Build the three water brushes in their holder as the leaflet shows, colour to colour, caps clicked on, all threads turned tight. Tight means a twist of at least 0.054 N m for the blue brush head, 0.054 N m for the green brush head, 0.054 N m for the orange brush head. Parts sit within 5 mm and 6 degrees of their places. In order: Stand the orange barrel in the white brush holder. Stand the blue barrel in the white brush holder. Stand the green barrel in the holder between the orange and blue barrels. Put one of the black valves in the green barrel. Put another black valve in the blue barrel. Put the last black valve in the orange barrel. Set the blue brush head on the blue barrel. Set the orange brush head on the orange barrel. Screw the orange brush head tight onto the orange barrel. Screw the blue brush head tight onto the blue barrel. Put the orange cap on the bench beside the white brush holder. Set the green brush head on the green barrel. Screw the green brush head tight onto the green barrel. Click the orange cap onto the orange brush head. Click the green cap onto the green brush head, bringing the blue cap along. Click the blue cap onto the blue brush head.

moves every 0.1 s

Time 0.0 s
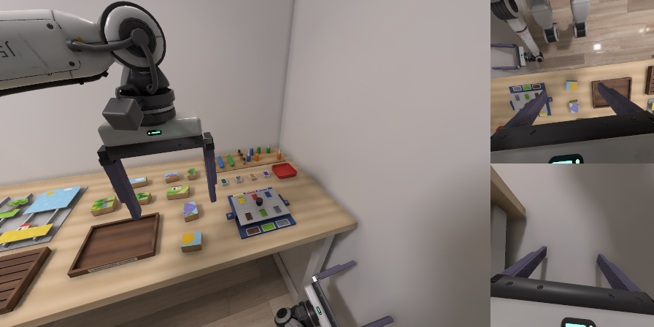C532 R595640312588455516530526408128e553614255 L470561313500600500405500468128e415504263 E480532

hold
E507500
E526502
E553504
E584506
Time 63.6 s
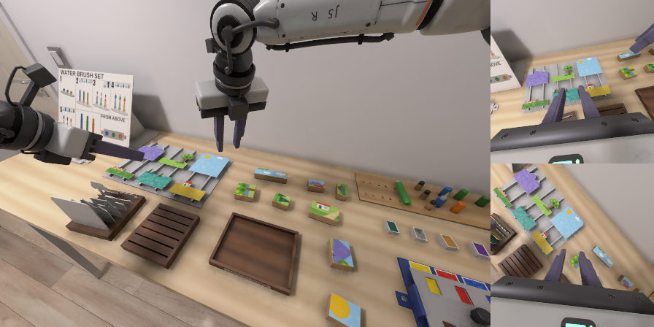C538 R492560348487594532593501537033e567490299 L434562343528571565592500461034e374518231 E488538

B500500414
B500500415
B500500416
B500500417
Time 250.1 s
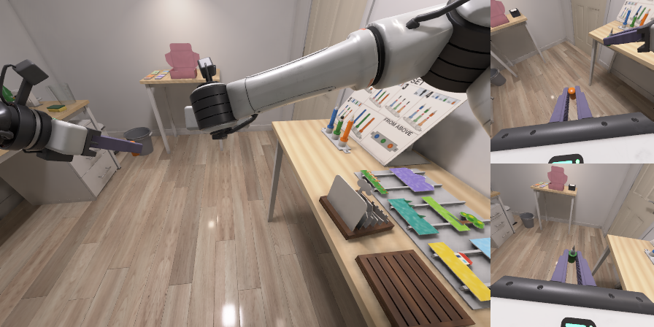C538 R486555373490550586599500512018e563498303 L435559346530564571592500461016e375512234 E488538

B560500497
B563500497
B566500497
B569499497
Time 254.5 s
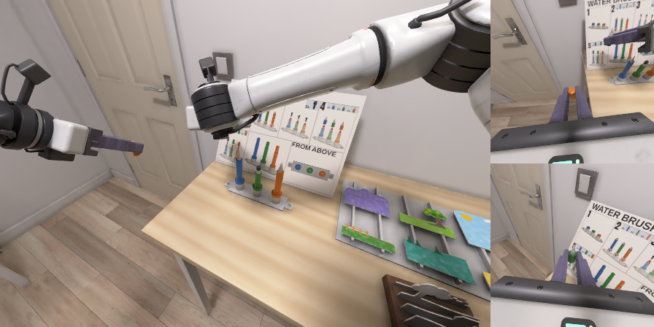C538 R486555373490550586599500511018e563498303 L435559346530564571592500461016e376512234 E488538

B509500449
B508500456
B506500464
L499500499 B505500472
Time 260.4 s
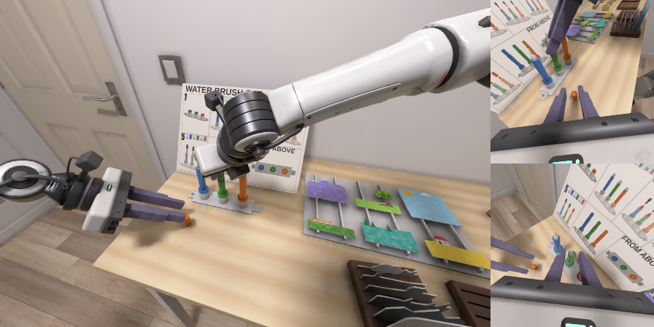C538 R487575339472581551587499549032e577499302 L465587319572563529537501407030e374533240 E488538

R499499497485476491500 L509483509501481497500e499479493
R500501498488478491500 L517488514501481497500e506472506
R500500499490481491500 L518491514501483498500
R501501499493485493500 L514495510501487498500
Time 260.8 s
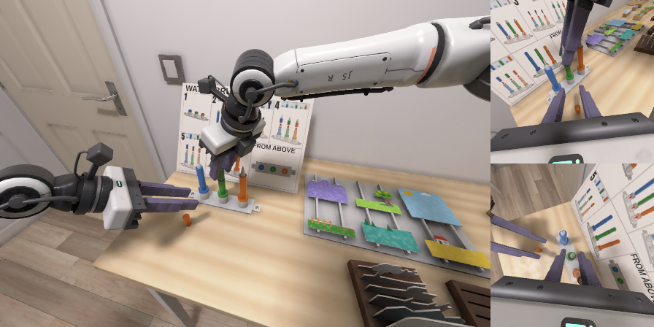C538 R487574338471592526568500573032e579502303 L472582324564560548559501420036e376520241 E488538

R500501498496488495500 L511499506501491499500e512478512
R500501499497489496500 L510500506501492499500e508492511
R500500499497490496500 L510501506500492499500e504505511
R500501500497490495500 L510501507500491498500e500519510
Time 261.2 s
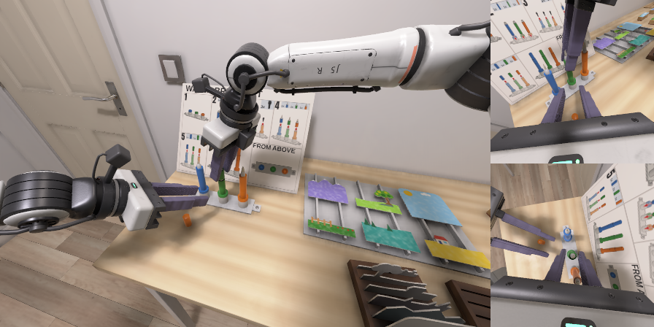C538 R487574338474595517555500583032e577505305 L476582327559559556569500427036e380515247 E488538

R500500500498490495500 L509501507501491499500
R500500500498490496500 L509500508502491499500
R501500500497480493500 L514502512502487499500
R501501500496465488500 L520506517502482498500
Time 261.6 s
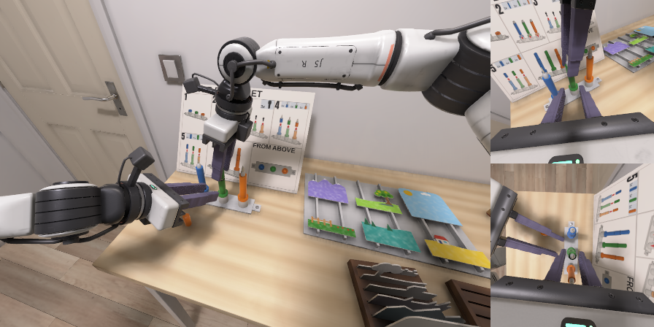C538 R487574338480598507531500595032e572507307 L482583331549557567580501440036e381526253 E488538

R500500500498455487500 L520507519502484498500
R500501499500450488500 L514508517502492498500
R501500499502447491500 L508508513
R500500500503446494500 L504507508500500500479
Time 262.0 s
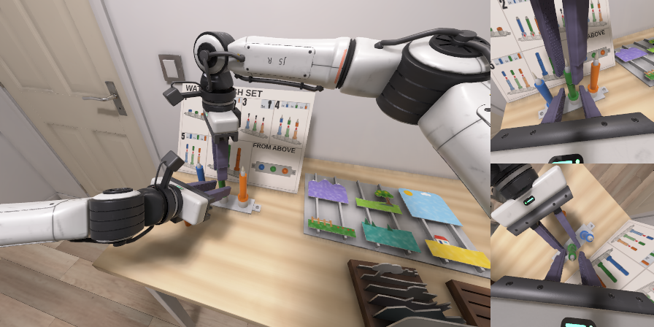C538 R488574338495600498457500590032e560510308 L488586338542554573586500450036e389535264 E488538

R501500501503446496500 L503504505
R501500500502445497500e493502500
R500500500502445499500 L500501501
R500500500501445500500
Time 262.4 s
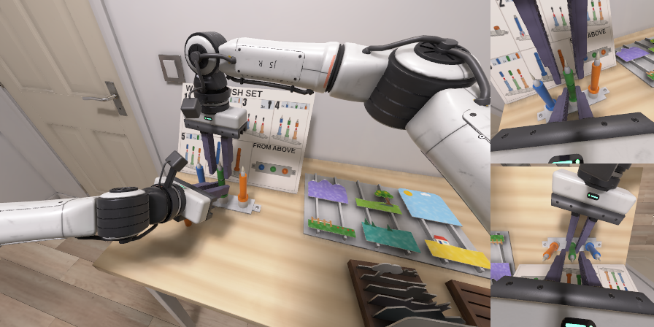C538 R488574338499600499405500530032e557512309 L488587339542555572586500449018e390536265 E488538

R500500500501444500500
R500500501501444500500 L500501500500500500496
R500500500500445500500
R500501500500445500500
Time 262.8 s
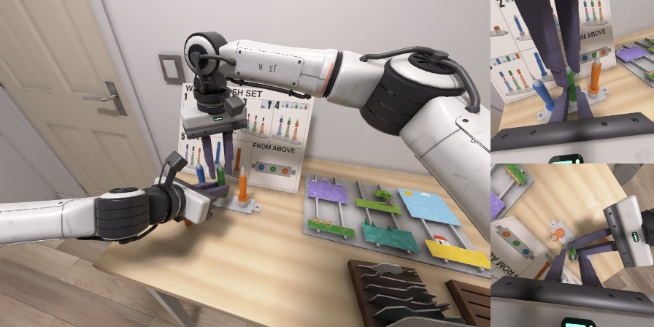C538 R488574338500600499414500449032e557515310 L488587339542554572586500449018e390536265 E488538

R500500500500453500500e500501500
R500500500500464500500
R500500501500479500500
R500500500500492500500
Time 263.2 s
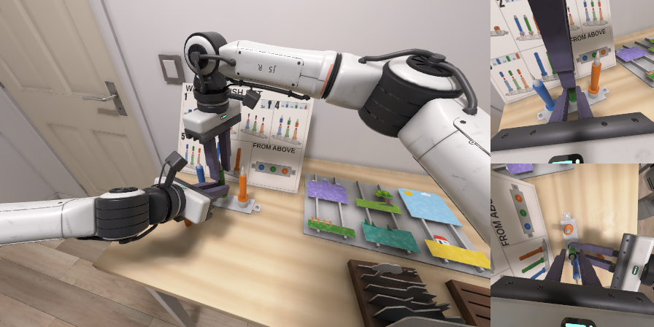C538 R488574338500600499445499416032e557516310 L488587339542554572586500449018e390536265 E488538

R500500500
hold
hold
R500500501501500500500
R499500501501500500481
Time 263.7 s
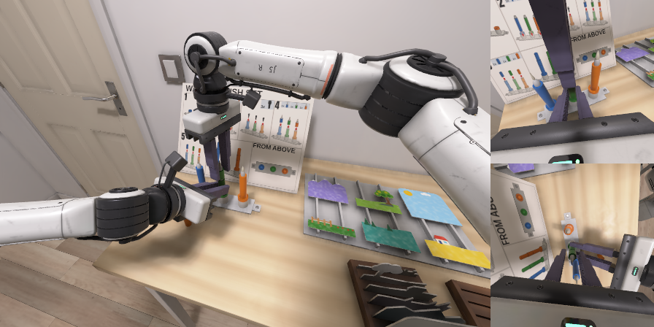C538 R488574338500600500446500416032e557516310 L488587339542554572586500449018e390536265 E488538

hold
hold
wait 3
R500500500500500500493
R500501500500500500504
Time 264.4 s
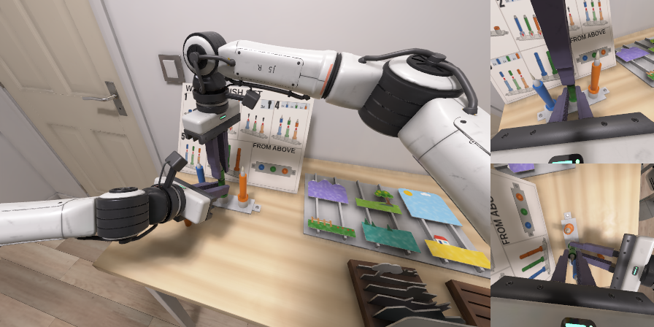C538 R487574338500600501445500416018e557516310 L488587339542554572586500449018e390536265 E488538

R500503500500501500500
R500504500500518500500
R500504500500541500500
R500504500499555500500
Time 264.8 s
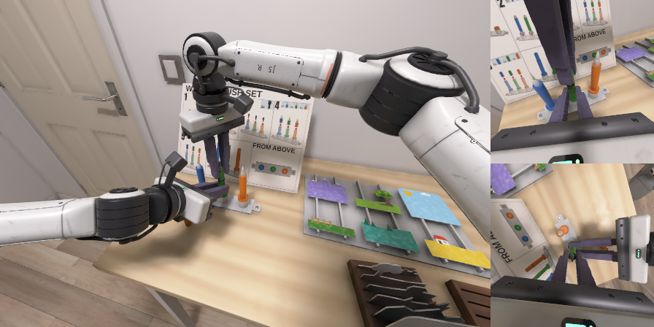C538 R487574338500600501424501435019e557515310 L488587339542554573586500449018e390536265 E488538

R500504500499559500500
R500504500500560500500
R500504500500560501500e502492498
R500504500500560501500
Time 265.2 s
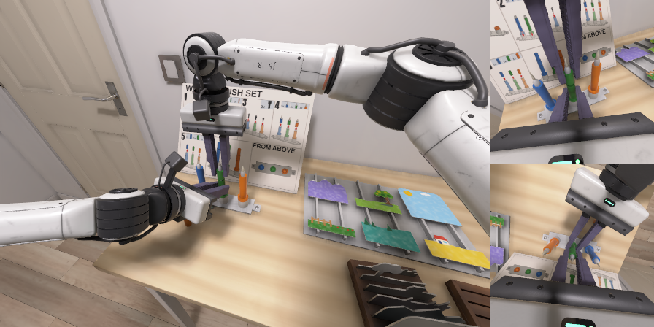C538 R488574338500600501402500518019e557513309 L488587339542554573586500450018e390536265 E488538

R499504500500560500500
R499504500500560500500
R499504500500560501500
R499504500500560501500
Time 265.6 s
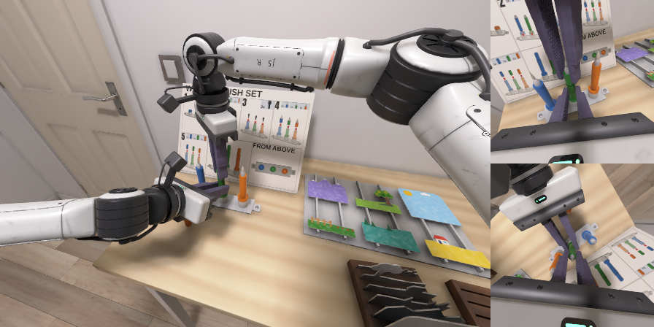C538 R488574338501600500453500588019e556510308 L488587339542554573586500450018e390536265 E488538

R499504501500560501500
R499504501500560501500e499492497
R499504501500560500500e498491496
R499504501501560500500e498491496
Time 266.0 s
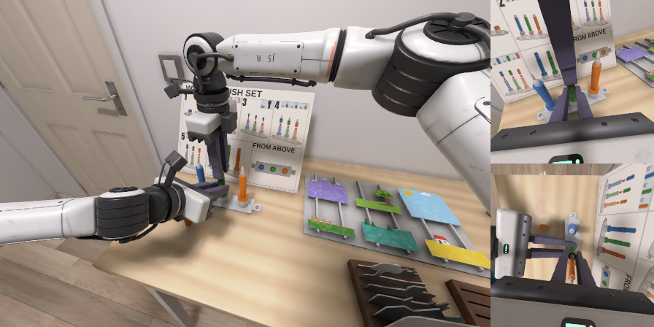C538 R488574338500600500549500587019e556507307 L488587339542554572586500450018e390536265 E488538

R499504501501560500500
R499504501500560500500
R499504501500560501500
R499504501501560500500
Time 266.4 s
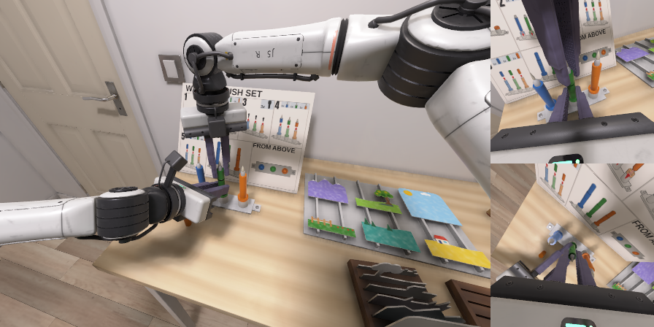C538 R488574338500600500599500516019e555503305 L488587339542554572586500450018e390536265 E488538

R499504502500560500500
R499504502500560500500e496490494
R500504502501560500500e496487493
R500504501501560500500e496488493
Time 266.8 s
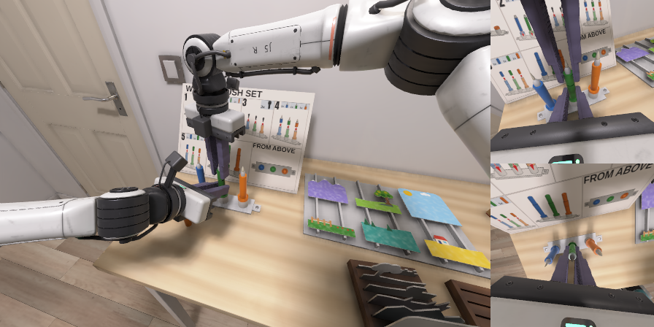C538 R487575338500600500575500433019e553499303 L488588339542554572586500450018e390536265 E488538

R500504501500560500500
R500504501500560500500
R500504501500558500500
R500504501500541500500
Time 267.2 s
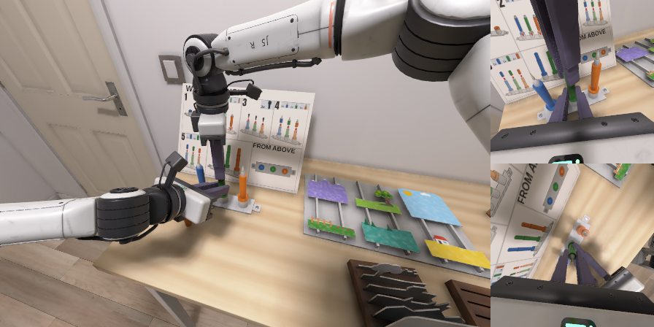C538 R487575338500600500500500400019e551495300 L488587339542554573586500450018e390536265 E488538

R500504501500518500500
hold
hold
R500500501
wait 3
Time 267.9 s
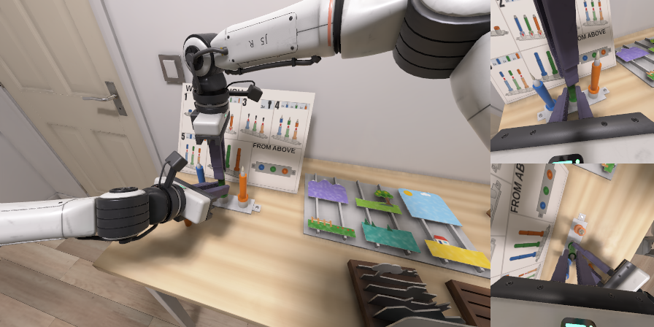C538 R487575338500600500492500400019e550494299 L488587339542554572586500450018e390536265 E488538

R500502500500502500510
R500503501500504500508
R500503501501501500500
R500503501501493500500
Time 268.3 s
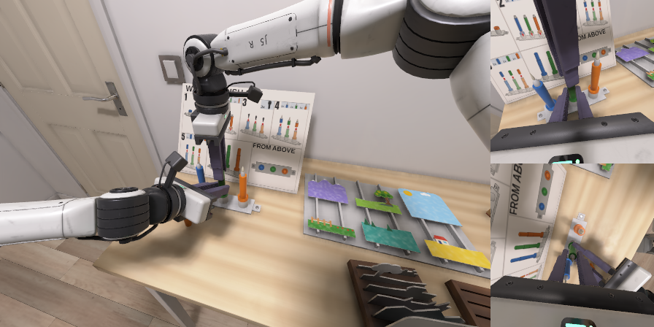C538 R487575338500600500489500401027e550494299 L488587339542554572586500449018e390536265 E488538

R500501500500473500500
R500499499500454500500
R500499500500445500500
R500499500500442500500
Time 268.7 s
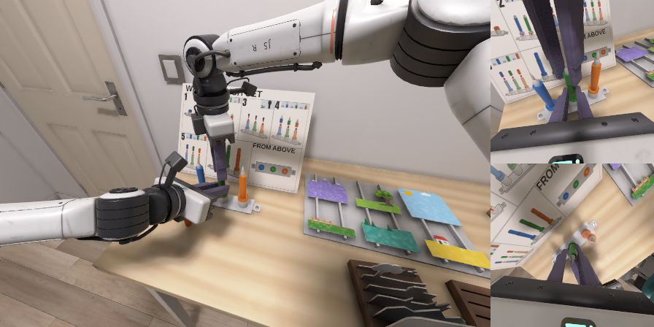C538 R487575338500600501546501411027e553497302 L488587339542554573586500449018e390536265 E488538

R500499500500442499500
R500499500500442499500
R500499500500442500500
R501500500500442500500
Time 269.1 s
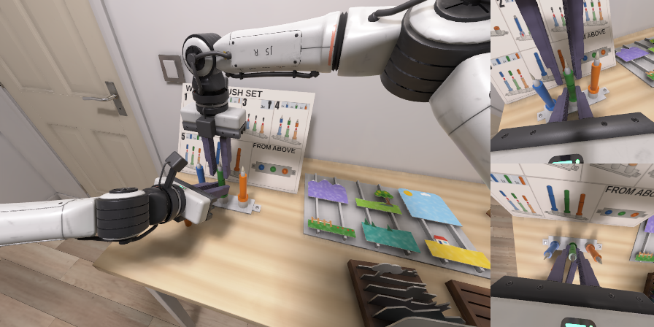C538 R487574338500600500598500479027e555502304 L488587339542554572586500449018e390536265 E488538

R500500500500442500500e503506503
R500500500500442500500
R500500501500443500500
R500501500500443500500
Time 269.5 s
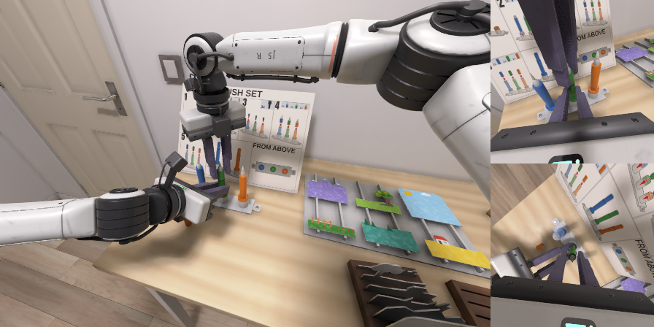C538 R488574338500600500579500561027e556505306 L488587339542554573586500449018e390536265 E488538

R499500500500442500500
R500500500500442499500
R500500501500442499500
R500501500500442500500e501505502
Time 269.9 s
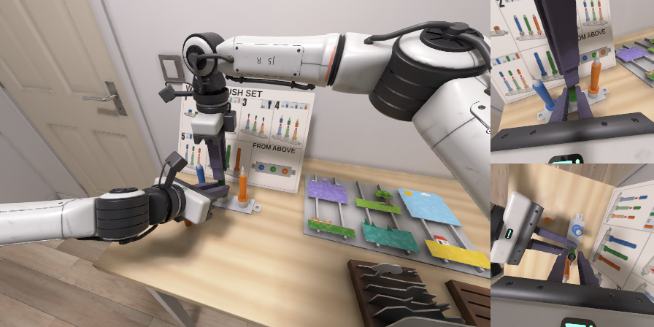C538 R487574338500600500504500600027e556509308 L488587339542554572586500449018e390536265 E488538

R500500500500442500500
R500500500500442500500
R500501500500442500500
R500501500500442499500
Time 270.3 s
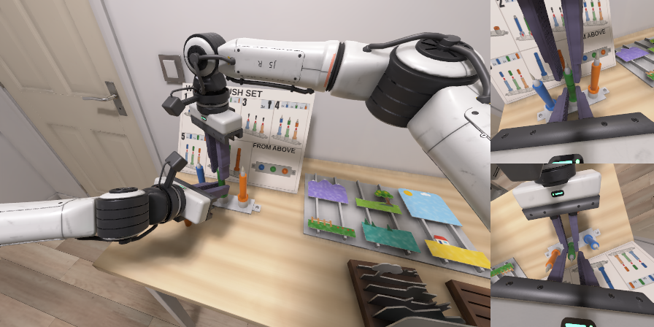C538 R487574338500600501426499567027e557512309 L488587339542554572586500449018e390536265 E488538

R500500500500443499500
R500500500500443500500
R500500500500442500500
R500500500500442499486e499501500
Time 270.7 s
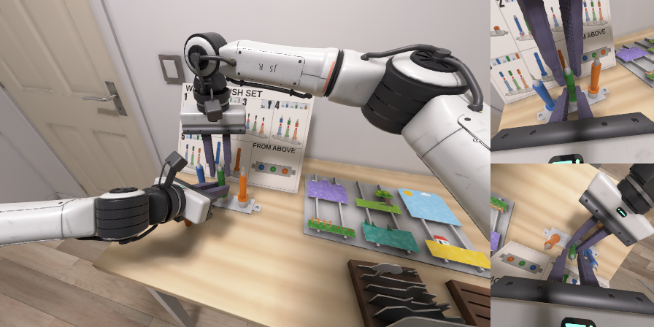C538 R488574338500600501401500487027e557515310 L488587339542554572586500449018e390536265 E488538

R500500500500443499500
R500500500500448500500
R500501500500467500500
R500501500500490500500
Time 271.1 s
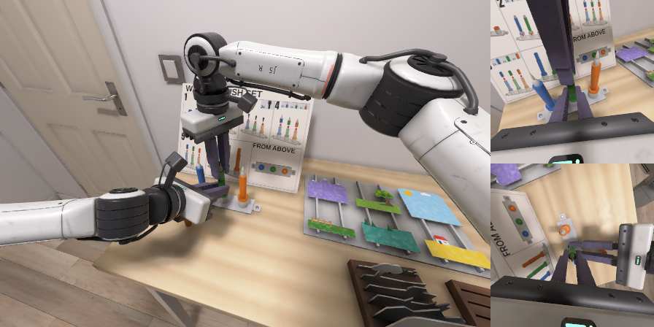C538 R487574338500600500431500427018e557516310 L488587339542554573586500449018e390536265 E488538

R500501500500521500493
R500501501500547500504
R500501500500558500500
R500501500500559500500
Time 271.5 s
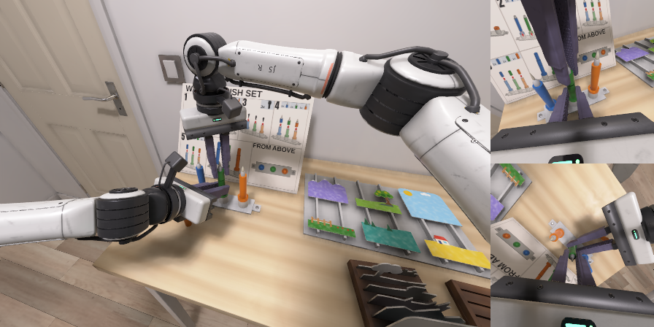C538 R488574338500600501404500472018e557515310 L488587339542554572586500449018e390536265 E488538

R500501500500559500500
R499501500500559501500e499492498
R499501500500559501500
R499501500500559501500
